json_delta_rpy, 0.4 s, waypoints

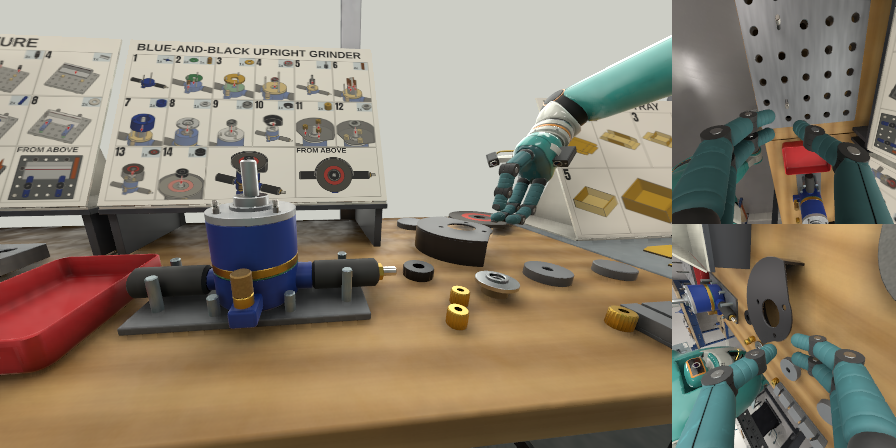R 537 -317 66, -33 65 -68, 28 -63 -73, 15, tips 0 -17 146, 12 16 147, -12 16 146. L 373 452 195, 0 0 -100, 98 -17 0, 19, tips 0 19 145, 12 -18 146, -12 -18 147. Base. Head -6 16. Camera 190 -10 149, 96 -10 -27, -11 -99 0

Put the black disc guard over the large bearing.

{"right": {"position": {"x": -1.9, "y": -7.1, "z": -21.7}, "rotation": {"roll": 9.6, "pitch": 4.3, "yaw": -27.0}, "grip": 0.13, "thumb": {"thumb_x": 0.0, "thumb_y": -0.3, "thumb_z": 0.1}, "index": {"index_x": 0.0, "index_y": -0.3, "index_z": 0.1}, "middle": {"middle_x": 0.0, "middle_y": 0.1, "middle_z": 0.5}}, "left": {"position": {"x": -0.3, "y": -0.1, "z": 0.2}, "rotation": {"roll": 0.1, "pitch": 0.1, "yaw": -0.5}, "thumb": {"thumb_x": 0.0, "thumb_y": 1.0, "thumb_z": 0.0}, "index": {"index_x": 0.0, "index_y": -0.8, "index_z": 0.0}, "middle": {"middle_x": 0.0, "middle_y": 0.1, "middle_z": 0.0}}}
